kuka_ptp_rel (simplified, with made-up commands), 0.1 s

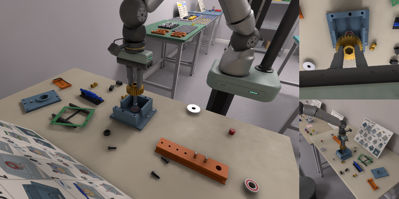R joints 53 36 28 91 -19 57 -19, 508 -308 138, 0 0 -100, -1 -100 0, 23. Torso joints 510. Base. Camera 918 -42 421, -73 -36 -59, -47 88 4

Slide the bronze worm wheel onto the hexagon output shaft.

PTP_REL {A1 -0.13, A2 0.45, A3 -0.17, A4 -0.12, A5 -0.16, A6 -0.31, A7 0.04}
GRIP(0.2)
